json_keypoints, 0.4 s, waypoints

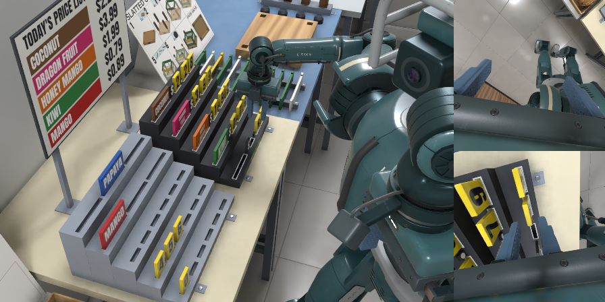R 164 -552 92, 0 0 -100, -86 51 0, 28. L 268 318 543, 0 0 -100, 0 -100 0, 110. Base. Camera 516 598 1025, -17 -73 -67, -98 21 1
{"right": {"points": [164.7, -551.8, 212.3, 185.0, -564.7, 92.3, 143.9, -540.1, 92.3]}, "left": {"points": [268.0, 318.1, 663.1, 268.2, 253.1, 543.1, 268.2, 383.1, 543.1]}, "base": [0.0, 0.0, 0.000]}

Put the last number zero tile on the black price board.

{"right": {"points": [247.6, -413.9, 232.9, 267.7, -426.6, 112.9, 226.7, -402.1, 112.9]}, "left": {"points": [268.3, 318.3, 663.0, 268.5, 253.2, 543.1, 268.5, 383.2, 543.0]}, "base": [-0.1, 0.0, 0.000]}
